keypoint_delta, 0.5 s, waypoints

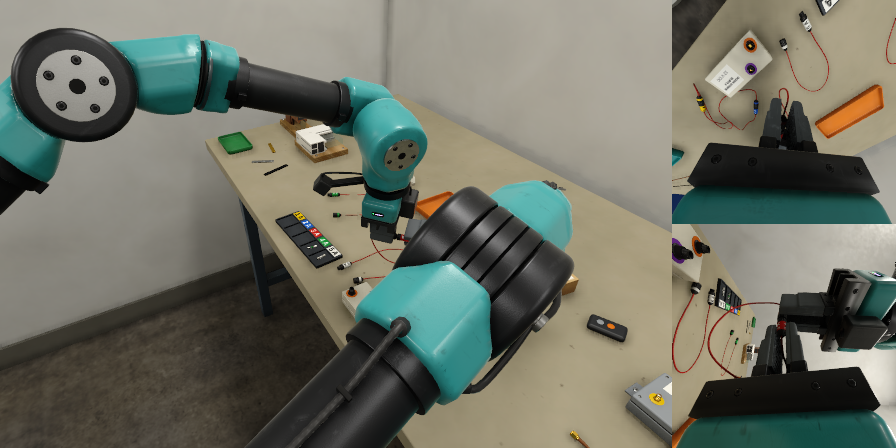R 113 451 585, -94 -1 35, -12 -92 -36, 9. L 63 447 590, -1 98 20, 34 -18 92, 11. Camera 600, -2 59 81, 100 4 0

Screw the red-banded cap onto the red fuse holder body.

R500512498491489479508511523 L500500500496501490503498510
